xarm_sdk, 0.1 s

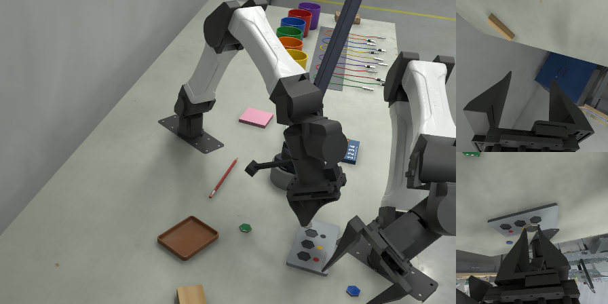R 132 146 48, -18 39 -90, -91 -41 0, 22. L 284 343 117, 81 -25 -53, 4 93 -37, 75. Camera 848 625 733, -60 -59 -54, -73 67 7
right.set_servo_cartesian([131.6, 145.8, 48.0, 179.9, 25.4, -65.8])
right.set_gripper_position(247)
left.set_servo_cartesian([284.3, 342.5, 116.7, -144.9, 49.5, -154.4])
left.set_gripper_position(850)

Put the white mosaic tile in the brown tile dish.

right.set_servo_cartesian([164.7, 122.4, 60.3, 180.4, 26.2, -73.4])
right.set_gripper_position(201)
